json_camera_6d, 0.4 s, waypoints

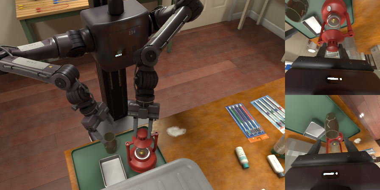R -140 152 932, 45 74 50, 39 -66 64, 78. L -1 146 851, -7 96 26, 99 10 -9, 40. Base. Camera 915, 1 -69 -72
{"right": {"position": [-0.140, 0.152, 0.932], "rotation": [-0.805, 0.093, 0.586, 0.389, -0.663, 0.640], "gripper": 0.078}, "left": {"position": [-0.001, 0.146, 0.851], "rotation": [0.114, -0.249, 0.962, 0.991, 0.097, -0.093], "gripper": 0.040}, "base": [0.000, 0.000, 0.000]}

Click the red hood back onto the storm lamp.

{"right": {"position": [-0.140, 0.153, 0.931], "rotation": [-0.804, 0.095, 0.588, 0.388, -0.665, 0.638], "gripper": 0.078}, "left": {"position": [-0.001, 0.148, 0.853], "rotation": [0.114, -0.249, 0.962, 0.991, 0.098, -0.092], "gripper": 0.027}, "base": [0.000, 0.000, 0.000]}
